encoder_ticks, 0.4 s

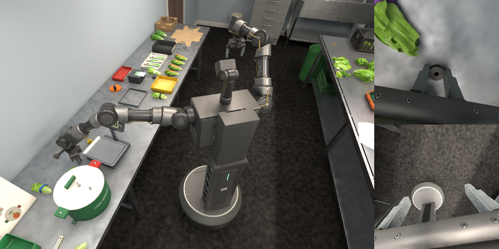R joints 144 11 -146 66 -84 63 121, 565 -285 362, 0 0 -100, 0 -100 0, 110. L joints -27 107 -75 50 22 54 41, 130 898 15, 0 0 -100, 95 32 0, 29. Torso joints 637. Base. Camera -753 446 1146, 66 -19 -73, -26 -97 2
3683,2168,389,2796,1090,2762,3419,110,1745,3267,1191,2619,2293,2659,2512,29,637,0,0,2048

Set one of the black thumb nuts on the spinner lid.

3683,2169,387,2796,1090,2763,3417,110,1758,3290,1141,2621,2364,2668,2588,0,636,0,0,2048
